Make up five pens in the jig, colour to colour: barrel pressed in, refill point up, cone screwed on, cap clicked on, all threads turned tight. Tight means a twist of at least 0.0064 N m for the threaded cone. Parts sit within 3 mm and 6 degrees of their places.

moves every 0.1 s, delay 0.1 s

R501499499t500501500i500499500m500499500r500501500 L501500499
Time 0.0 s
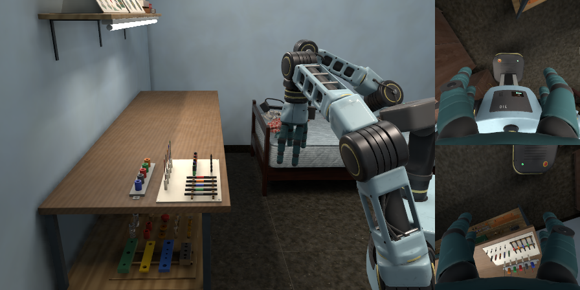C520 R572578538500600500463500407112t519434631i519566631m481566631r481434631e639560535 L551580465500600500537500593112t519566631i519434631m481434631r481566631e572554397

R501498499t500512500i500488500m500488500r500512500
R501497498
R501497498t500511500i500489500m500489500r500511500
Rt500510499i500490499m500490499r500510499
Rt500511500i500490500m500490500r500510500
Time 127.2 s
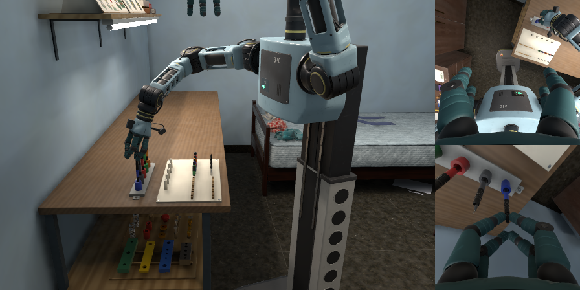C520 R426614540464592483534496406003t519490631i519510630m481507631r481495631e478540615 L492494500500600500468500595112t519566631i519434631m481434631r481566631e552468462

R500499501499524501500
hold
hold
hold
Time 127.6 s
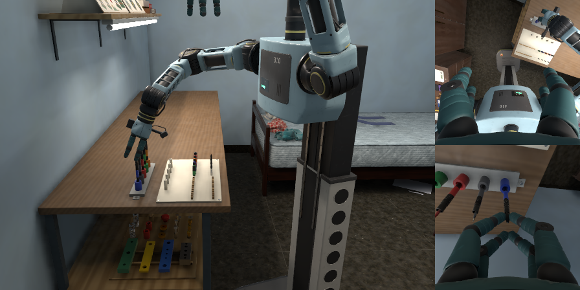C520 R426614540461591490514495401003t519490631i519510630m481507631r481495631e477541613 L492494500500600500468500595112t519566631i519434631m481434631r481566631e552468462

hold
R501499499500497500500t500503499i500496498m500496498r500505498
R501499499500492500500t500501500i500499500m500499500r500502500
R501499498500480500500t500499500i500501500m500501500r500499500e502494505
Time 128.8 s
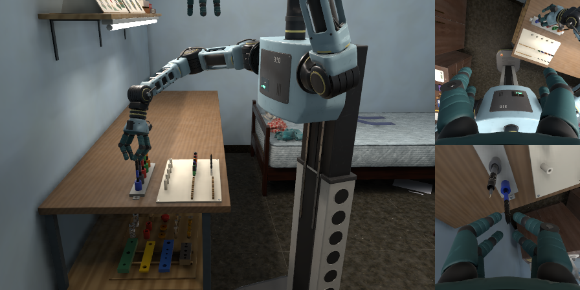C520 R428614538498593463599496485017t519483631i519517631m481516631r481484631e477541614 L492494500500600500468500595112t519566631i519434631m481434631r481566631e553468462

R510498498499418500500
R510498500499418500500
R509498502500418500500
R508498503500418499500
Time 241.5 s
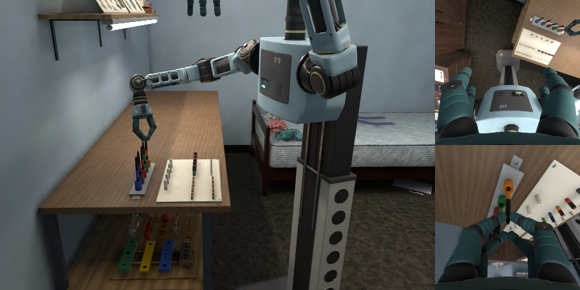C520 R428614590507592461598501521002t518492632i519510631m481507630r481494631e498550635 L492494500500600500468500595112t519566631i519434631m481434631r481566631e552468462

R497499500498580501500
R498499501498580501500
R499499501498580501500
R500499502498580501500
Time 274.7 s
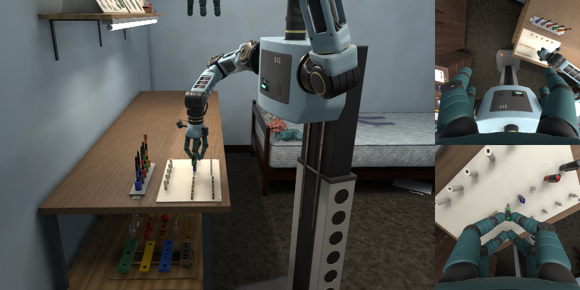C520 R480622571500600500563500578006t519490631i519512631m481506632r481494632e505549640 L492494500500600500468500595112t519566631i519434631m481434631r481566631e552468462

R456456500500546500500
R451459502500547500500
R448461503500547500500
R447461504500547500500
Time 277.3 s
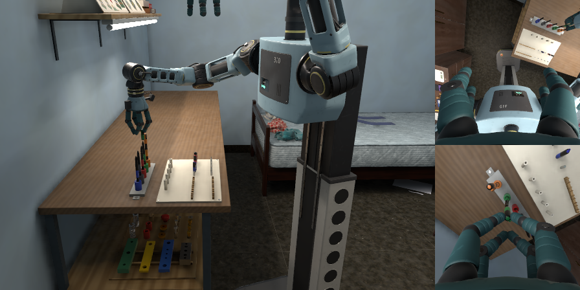C520 R426602576500600500582500443006t519490631i519512631m481506632r481494632e487557621 L492494500500600500468500595112t519566631i519434631m481434631r481566631e553468462

R501507501t500517492i500475486m500473483r500526483
R501513501i500475486r500526483
R501519500
R501522500
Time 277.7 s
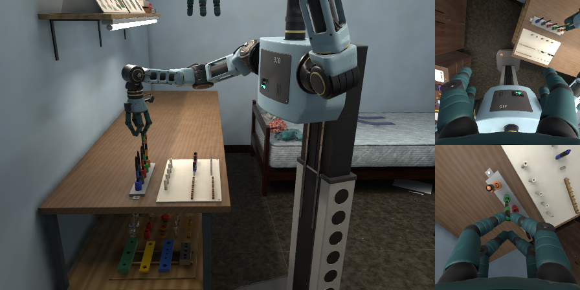C520 R425605576502600500582498443004t519491630i519511630m481505631r481495631e487558620 L492494500500600500468500595112t519566631i519434631m481434631r481566631e553468462

R501521499
R502518500
R502514499
R501511500
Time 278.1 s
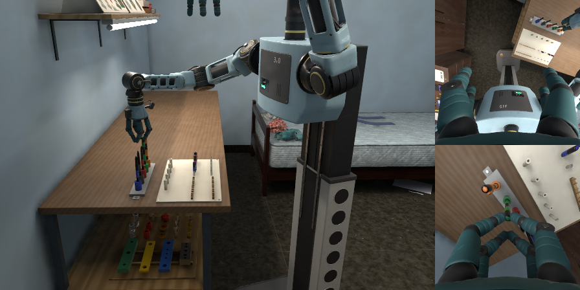C520 R425611576502600500582498443004t519491630i519511630m481505631r481495631e487560620 L492494500500600500468500595112t519566631i519434631m481434631r481566631e553468462

R501510499
R501511500
hold
hold
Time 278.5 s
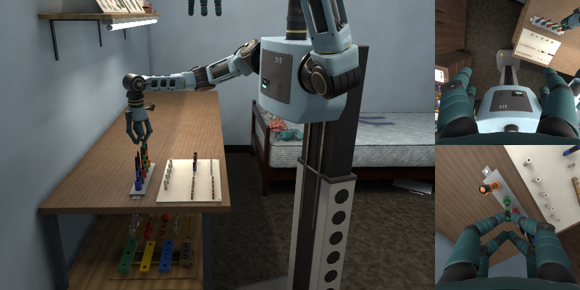C520 R426612576502600500582499443004t519491630i519511630m481505631r481495631e487560619 L493494500500600500468500595112t519566631i519434631m481434631r481566631e552468462

hold
hold
hold
R501507500
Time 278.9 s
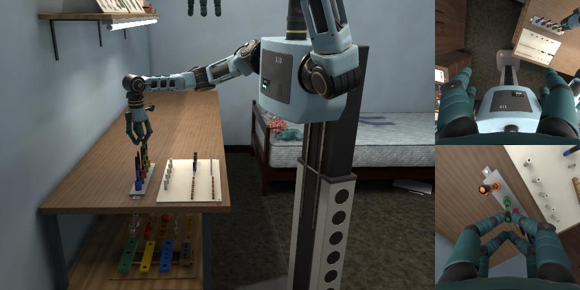C520 R425613576502600501582499443005t519491630i519512630m481505631r481495631e487561619 L492494500500600500468500595112t519566631i519434631m481434631r481566631e552468462

hold
Rt500512494i500480491m500480488r500520488
R501501500t500504499i500493498m500493497r500507497
R501497500499500500500t500499500i500501500m500501500r500499500
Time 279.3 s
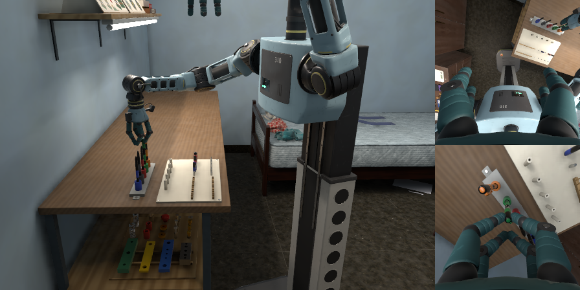C520 R426613576502600501582499443006t519490630i519512630m481506631r481495631e487561619 L492494500500600500468500595112t519566631i519434631m481434631r481566631e552468462

R501494500t500497500i500503500m500503500r500497500
R501490500t500495500i500505500m500505500r500495500
R502480500t500493500i500507500m500510499r500490499
R504470500500498500500
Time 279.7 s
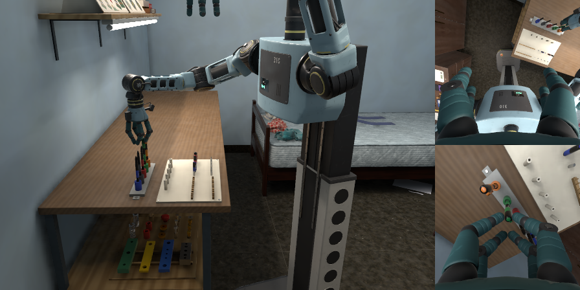C520 R425611576502600500582498443015t519485630i519517631m481511632r481490631e487560620 L492494500500600500468500595112t519566631i519434631m481434631r481566631e552468462

R517469503500488500500t500498501i500500501m500506500
R530475508500477500500r500497500
R544489513500466500500i500497500m500501500
R553501517500460500500
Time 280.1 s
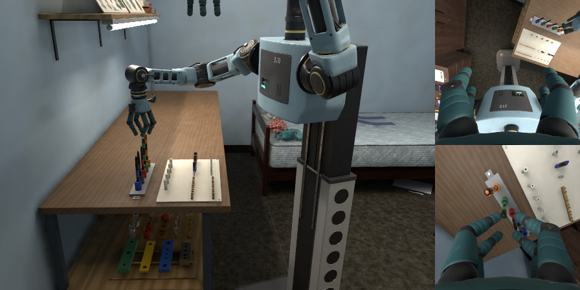C520 R432603578501600500591499459018t519483631i519518631m481516631r481483631e490556626 L492494500500600500468500595112t519566631i519434631m481434631r481566631e553468462

R558510519500456500500
R560514520500455500500
R560515520500454500500
R560516521500454499500
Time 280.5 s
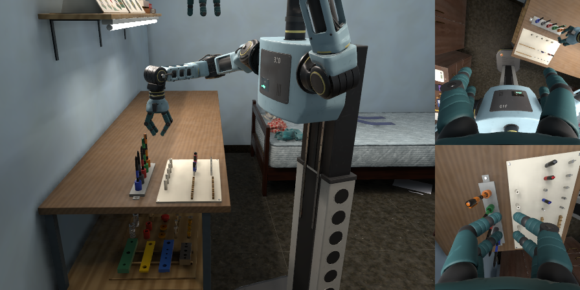C520 R448606584500600501600500503017t519483631i519517631m481517631r481483631e502547639 L492494500500600500468500595112t519566631i519434631m481434631r481566631e552468462

R559518521500454499500
R558520521500455499500
R555524521500456499500
R552528520499457499500
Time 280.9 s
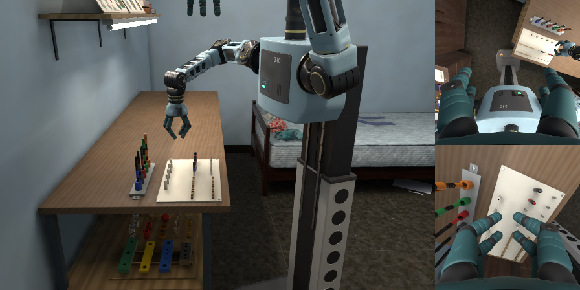C520 R465612591499600501587500549017t519483631i519517631m481517631r481483631e511531646 L492494500500600500468500595112t519566631i519434631m481434631r481566631e552468462

R547535519499458499500
R542541517499460499500
R534546513500464499500
R526548509500470500500
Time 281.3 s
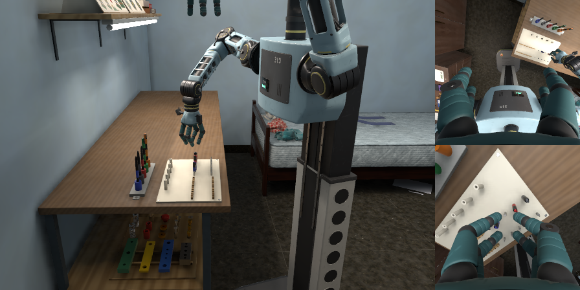C520 R478624596500600500559500581017t519483631i519517631m481517631r481483631e514524646 L492494500500600500468500595112t519566631i519434631m481434631r481566631e552468462

R517541505500480500500
R509530503
R504519501500495500500
R502512500
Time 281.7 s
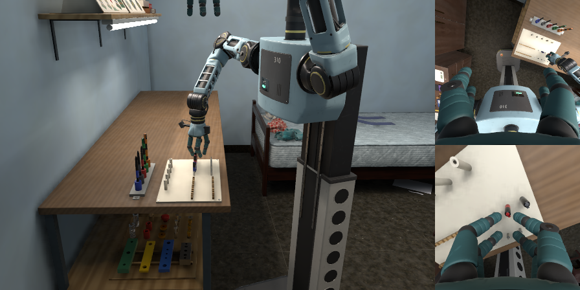C520 R482635598500600500544500590017t519483631i519517631m481517631r481483631e513529646 L492494500500600500468500595112t519566631i519434631m481434631r481566631e552468462

R502508499
R501505499
hold
hold
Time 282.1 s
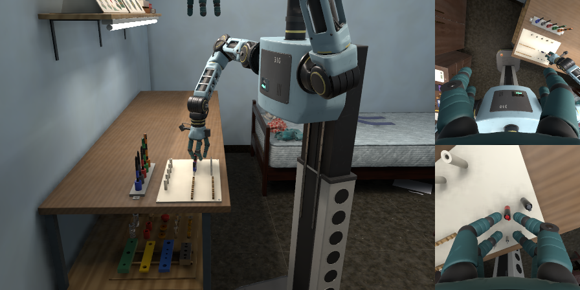C520 R482638598500600500543500590017t519483631i519517631m481517631r481483631e512531646 L492494500500600500468500595112t519566631i519434631m481434631r481566631e552468462

hold
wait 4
Rt500505500i500496500m500495500r500505500
R501499500
Rt500505500i500496500m500495500r500505500
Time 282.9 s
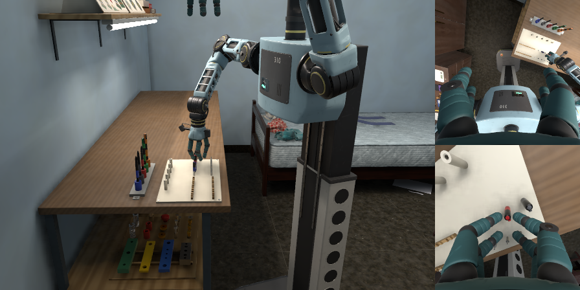C520 R482638598500600500543500590012t519487631i519515631m481514631r481486631e512531646 L492494500500600500468500595112t519566631i519434631m481434631r481566631e552468462

Rt500506500i500496500m500495500r500505500
Rt500506500i500496500m500495500r500505500
Rt500500499i500501500m500495500r500505500
Rt500499499m500495500r500505500
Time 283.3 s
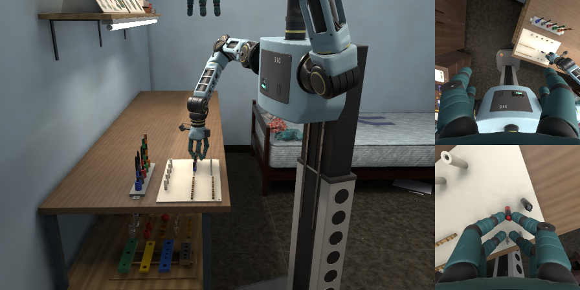C520 R482637598500600500543500590008t519490632i519514632m481509631r481491631e512531646 L492494500500600500468500595112t519566631i519434631m481434631r481566631e552468462

Rt500504498i500496498m500498499r500502499
R501500500t500508498i500491497m500494497r500505497
Rt500509497i500489496m500493496r500507496
R501493499t500507498
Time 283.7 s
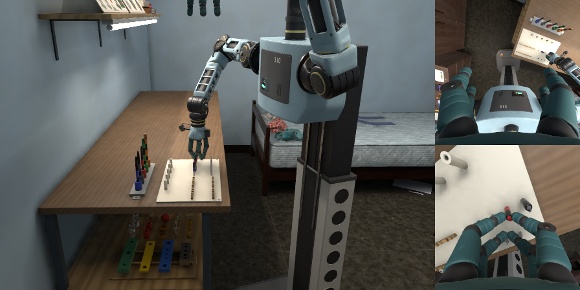C520 R482638598500600500543500590006t519491631i519514631m481506630r481494630e512531646 L492494500500600500468500595112t519566631i519434631m481434631r481566631e552468462

R502482499
R500468498500506500500i500490497
R498454496500517500500
R489448489500529500500
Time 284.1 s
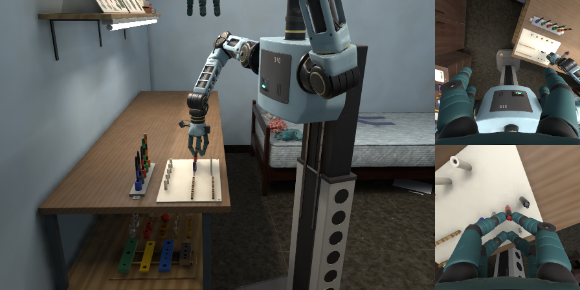C520 R482630598500600500548500588006t519491631i519514631m481506630r481494630e514525646 L492494500500600500468500595112t519566631i519434631m481434631r481566631e552468462

R478448479500538500500
R466453471500543500500
R457457465500546500500
R451459462499547500500
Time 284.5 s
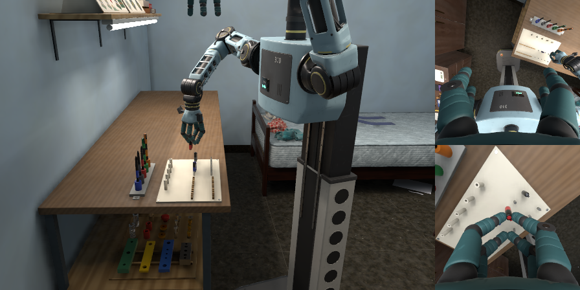C520 R473615591500600500579500561006t519491631i519514632m481506630r481494630e513526646 L492494500500600500468500595112t519566631i519434631m481434631r481566631e552468462

R448460461499548500500
R447461461499549500500e462562475
R447461462500549500500e457559465
R445463462500548500500
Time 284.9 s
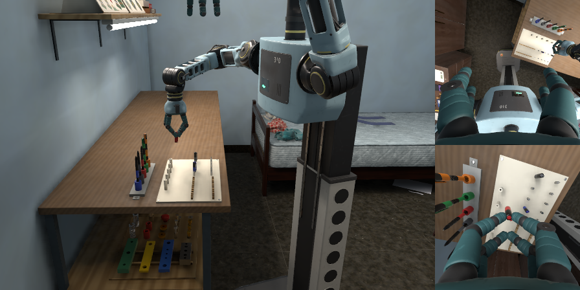C520 R457604580500600499599500515006t519491631i519514632m481506630r481494630e503544640 L492494500500600500468500595112t519566631i519434631m481434631r481566631e552468462

R442467462500548500500
R437476463500547500500
R433487463500546501500
R440501468501539501500
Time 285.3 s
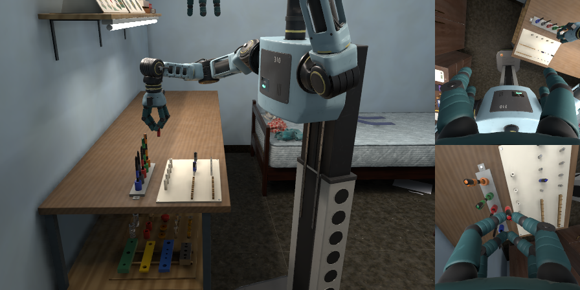C520 R438596569501600499594499466006t519491631i519514632m481506630r481494630e489556624 L492494500500600500468500595112t519566631i519434631m481434631r481566631e553468462

R456515477501528501500
R475521486501517501500
R489517494
hold
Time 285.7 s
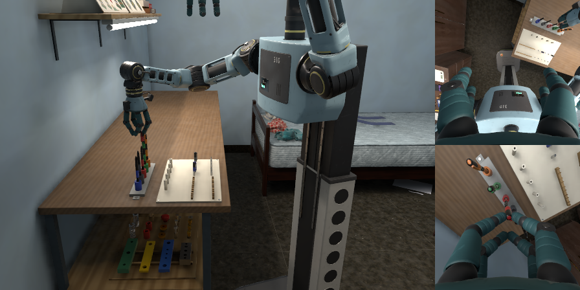C520 R427600563501600500583499444006t519491631i519514632m481506630r481494630e483559613 L492494500500600500468500595112t519566631i519434631m481434631r481566631e553468462

hold
hold
hold
hold
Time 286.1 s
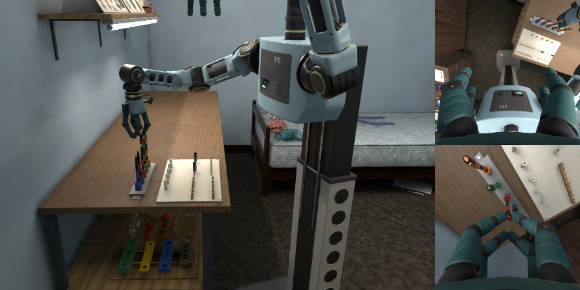C520 R426601563500600500582500443006t519491631i519514632m481506630r481494630e483560613 L492494500500600500468500595112t519566631i519434631m481434631r481566631e553468462

hold
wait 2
R500500500499500498500t500511495i500483492m500488494r500512494
R498501500498500497500t500516492i500475487m500480489r500520489
R498506500498500496500t500518491i500472485m500478487r500522487
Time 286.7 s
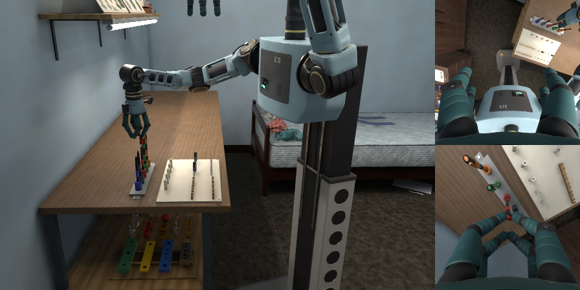C520 R426602563501600500582499443005t519492631i519513631m481506630r481494630e483560613 L492494500500600500468500595112t519566631i519434631m481434631r481566631e553468462

R499512499499500498500m500478486
R500519499t500517491r500522487
R501523499
R502521500
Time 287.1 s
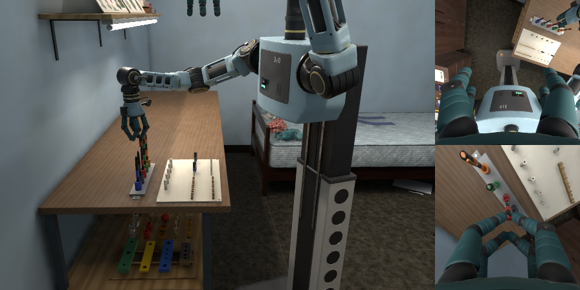C520 R425605563503600498582496443004t519492631i519513631m481505630r481495630e483561612 L492494500500600500468500595112t519566631i519434631m481434631r481566631e553468462

R502518500
R501514500
R501511499
R501510499
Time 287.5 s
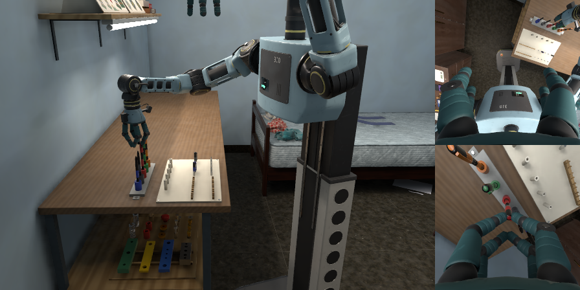C520 R425611563503600498582496443004t519493631i519513631m481505630r481495630e483562612 L492494500500600500468500595112t519566631i519434631m481434631r481566631e553468462

R502511500
R501511500
hold
hold
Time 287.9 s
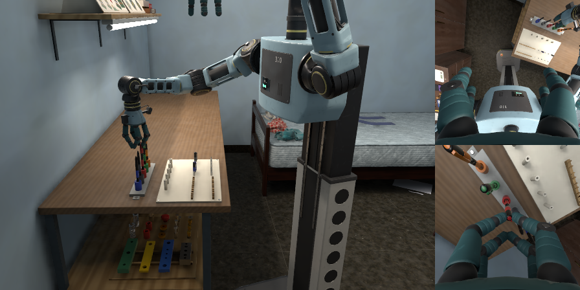C520 R426612563503600499582497443004t519493630i519513631m481505630r481495630e483562611 L493494499500600500468500595112t519566631i519434631m481434631r481566631e552468462

hold
R501503500t500509496i500485494m500489494r500512494
R501497500t500501500i500499500m500499500r500499500
R501491500t500498500i500502500m500502500r500498500
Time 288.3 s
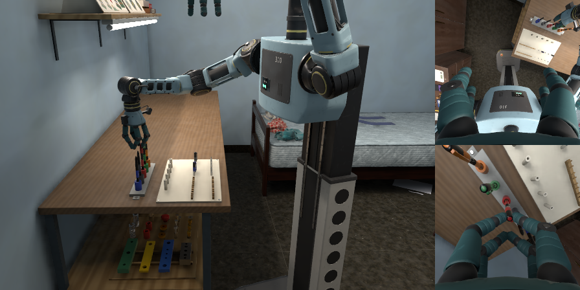C520 R425612563504600499582497443005t519493630i519514631m481506630r481495630e483562611 L492494499500600500468500595112t519566631i519434631m481434631r481566631e552468462

R502486500t500496500i500503500m500504500r500496500
R502476500t500493500i500505499m500508500r500493500
R505468501500498500500t500493500m500508500r500493500
R516469509500489500500i500500499m500507501r500493501
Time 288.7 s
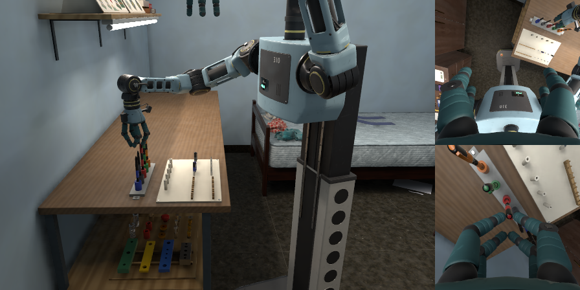C520 R425608563503600498582496443015t519487630i519518631m481511630r481489630e483561612 L492494500500600500468500595112t519566631i519434631m481434631r481566631e553468462

R530476520500478500500i500497500
R543491531500467501500
R552503538500460501500
R558511542501456500500
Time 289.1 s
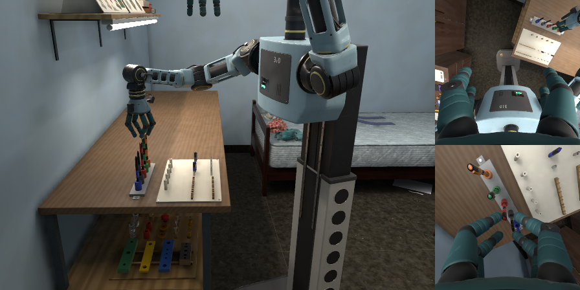C520 R433601569502600499593498463017t519484631i519517631m481516631r481484631e489557624 L492494500500600500468500595112t519566631i519434631m481434631r481566631e553468462

R560515543501454500500
R561516544501454500500
R560518544500454500500t500500501
R560519545500454499500
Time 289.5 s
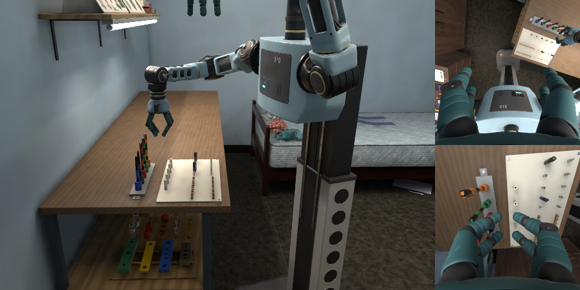C520 R450606583501600501600499509017t519484631i519516631m481516631r481484631e503545640 L492494500500600500468500595112t519566631i519434631m481434631r481566631e552468462

R559520545500454499500
R556524543500455499500
R553528540500457500500
R547536536499458500500
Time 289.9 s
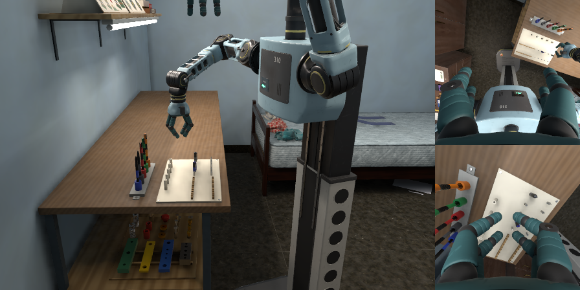C520 R467613596500600501584499554017t519484631i519516631m481516631r481484631e515522646 L492494500500600500468500595112t519566631i519434631m481434631r481566631e552468462

R542543531499460500500
R533549523499464500500
R526550515499470500500
R516541508500480500500
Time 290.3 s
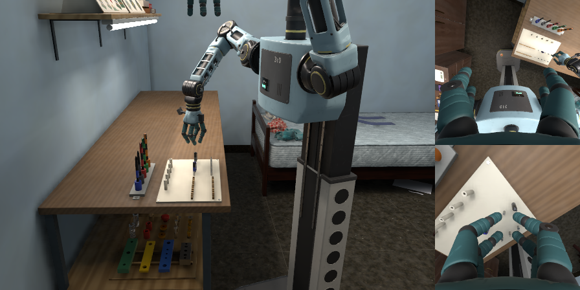C520 R479626605500600500555500583017t519484631i519516631m481516631r481484631e516519646 L492494500500600500468500595112t519566631i519434631m481434631r481566631e552468462

R510530504500489500500
R505519501
R503513500
R501508499
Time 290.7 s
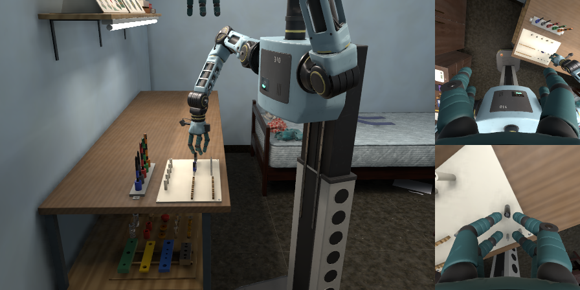C520 R482636607500600500544500590017t519484631i519516631m481516631r481484631e514524646 L492494500500600500468500595112t519566631i519434631m481434631r481566631e552468462

hold
hold
hold
R501500499
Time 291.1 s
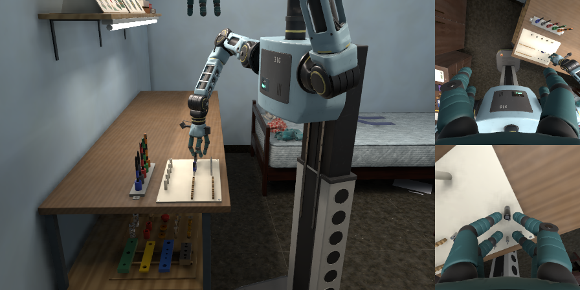C520 R482638607500600500544500590017t519484631i519516631m481516631r481484631e514525646 L492494500500600500468500595112t519566631i519434631m481434631r481566631e552468462

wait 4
Rt500506500i500495500m500495500r500505500
R501499500
Rt500506500i500495500
Rt500506499i500495500m500495500r500505500
